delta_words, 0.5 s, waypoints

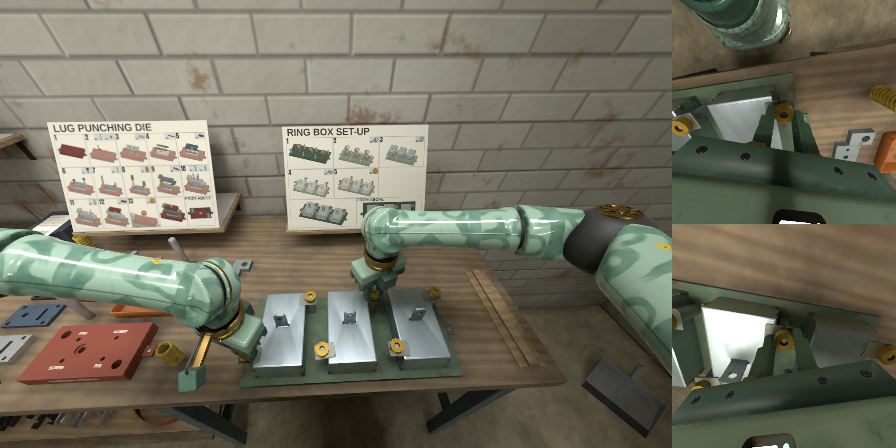R 90 487 310, 0 100 0, 90 0 43, 26. L -180 482 178, 0 100 0, -94 0 33, 24. Base. Camera 572, 0 65 76, 100 0 0

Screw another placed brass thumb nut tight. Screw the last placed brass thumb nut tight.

R down 1 cw 63 close 26 L near 1 cw 57 close 24 B500500500
